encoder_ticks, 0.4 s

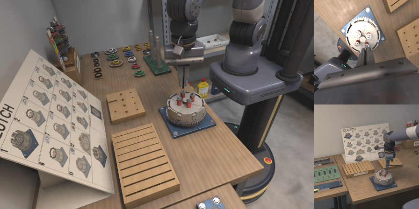R joints -24 22 97 0 61 -49, 418 161 1018, 1 1 -100, 96 -29 0, 4. Torso joints 525. Base. Camera 635 631 1344, -20 -75 -63, -95 31 -8
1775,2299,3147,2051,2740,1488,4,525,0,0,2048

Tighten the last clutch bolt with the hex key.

1776,2304,3145,2052,2741,849,0,525,0,0,2048
